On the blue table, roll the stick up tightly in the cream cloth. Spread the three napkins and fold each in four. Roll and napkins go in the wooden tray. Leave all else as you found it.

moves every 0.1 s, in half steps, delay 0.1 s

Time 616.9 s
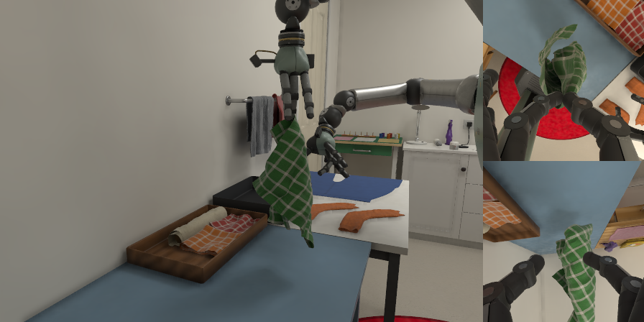C511 R551556503461562432586498449043t500469645i523601631m500530647r477603629e656498559 L527509449500600500495500600000t500508646i523422645m500492649r477413641e565431379

R488492470485490507500 L516502488500522500500e492504493
R489494470487490505500 L514502489500524500500
R487494468487490507500 L514502489500524500500
R489494468485490507500 L516502490500524500500
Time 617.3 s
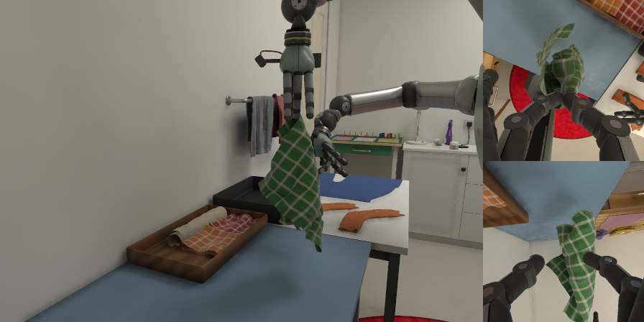C511 R548554497464552423590496456043t500469645i523601631m500530647r477603629e651501559 L530509447500600500513500599000t500508646i523422645m500492649r477413641e565431376

R489494470485490507500 L516500490500524500500
R488494470487490507500 L518500490500524500500
R488494470487490507500 L516502490502522500500e498500490
R488494470485490505500 L516502488502522500500e490506490
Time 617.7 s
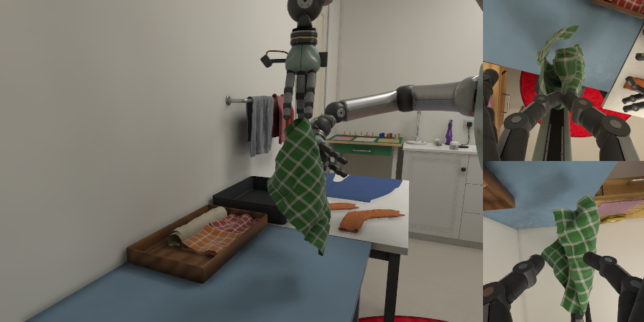C511 R546552491468542415593497463043t500469645i523601631m500530647r477603629e646504557 L534509446500600500531501595000t500508646i523422645m500492649r477413641e566430374

R487494468485490505500 L514502489500524500500e494502493
R487494468487490507500 L516502488500524500500
R489494470487490507500 L516502490500524500500
R489492470485490507500 L516500490500524500500
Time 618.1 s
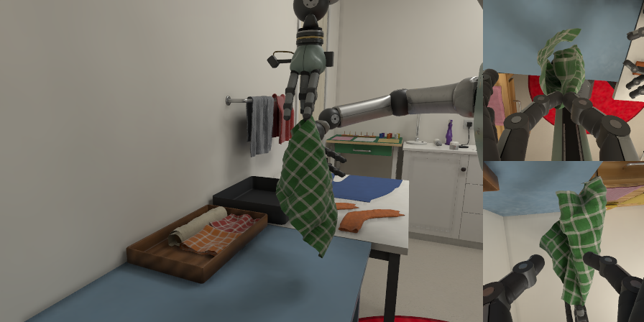C511 R543551484473531409596498471043t500469645i523601631m500530647r477603629e641508556 L537509444500600500548500588000t500508646i523422645m500492649r477413641e565430371

R488494470485490507500 L516500490500522500500
R488494472487490505500 L514502491500520500500
R491496475491492504500 L512502491500518500500
R494498483493496504500 L509502494500512500500
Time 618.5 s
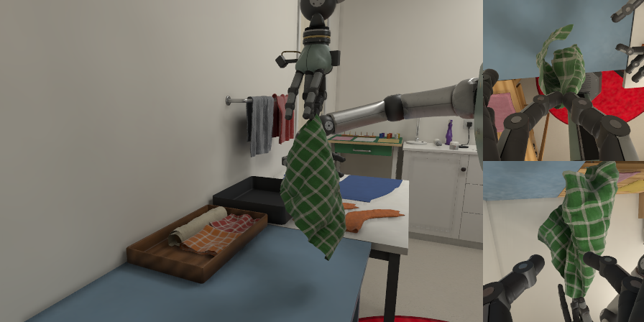C511 R540549478480520404598499479043t500469645i523601631m500530647r477603629e635513553 L540509443500600500562500579000t500508646i523422645m500492649r477413641e567429369

R498500488495498503500 L507502494500508500500e497504503
R499500494 L505500497e495506503
hold
L502502498
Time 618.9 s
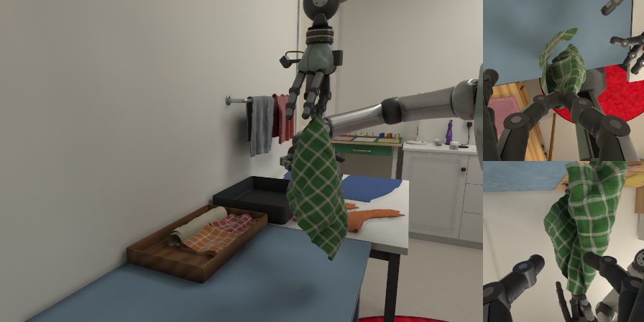C511 R539548476481517403598500481043t500469645i523601631m500530647r477603629e634514552 L541509442500600500566500575000t500508646i523422645m500492649r477413641e566430368

hold
hold
hold
hold
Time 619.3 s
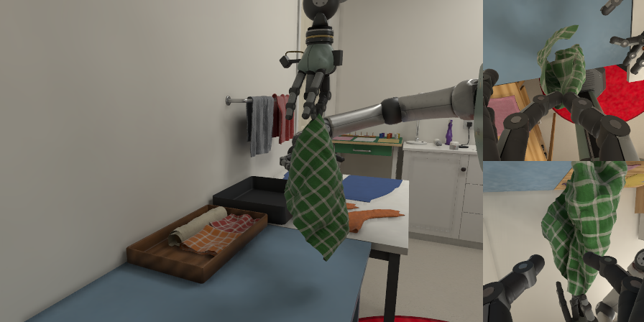C511 R539548476481517403598500480043t500469645i523601631m500530647r477603629e634514552 L541509442500600500566500575000t500508646i523422645m500492649r477413641e566430368

hold
hold
hold
hold
